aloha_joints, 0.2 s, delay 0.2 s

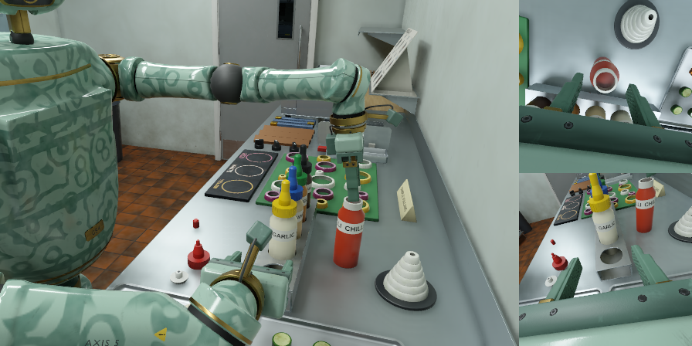R joints 85 44 -97 74 -33 66 -116, 551 -119 1023, -1 95 -30, 100 0 -1, 72. L joints 96 6 -74 37 106 -108 -116, 678 130 1060, 19 -1 -98, 0 -100 1, 62. Torso joints 342. Base. Camera 666 -598 1387, -23 89 -39, 97 26 2
[1.675, 0.107, -1.288, 0.642, 1.855, -1.890, -2.032, 0.57, 1.486, 0.764, -1.687, 1.296, -0.571, 1.145, -2.018, 0.65, 0.342, 0.000, 0.000, 0.000]

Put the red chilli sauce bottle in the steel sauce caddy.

[1.631, 0.103, -1.292, 0.632, 1.807, -1.828, -2.066, 0.57, 1.486, 0.764, -1.687, 1.297, -0.571, 1.145, -2.017, 0.65, 0.342, 0.000, 0.000, 0.000]
